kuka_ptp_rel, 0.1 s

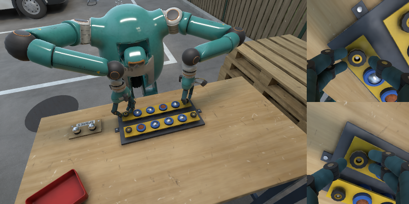R joints 108 54 -100 121 94 -66 -34, 368 -107 914, 1 -1 -100, -50 87 -1, 32, tips 0 -25 145, 12 24 147, -12 24 147. L joints 68 66 -56 126 -97 93 34, 367 203 914, 0 0 -100, 78 -63 0, 31, tips 0 25 145, 12 -24 147, -12 -24 147. Torso joints 474. Base. Camera 924 -73 1493, -70 14 -70, 24 97 -5

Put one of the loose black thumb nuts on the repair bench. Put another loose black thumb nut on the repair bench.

R: PTP_REL {A1 0.18, A2 -0.18, A3 -0.04, A4 0.13, A5 -0.01, A6 -0.05, A7 12.81}
L: PTP_REL {A1 0.27, A2 0.25, A3 -0.40, A4 0.29, A5 0.10, A6 -0.33, A7 -12.51}
L: GRIP(30.9)
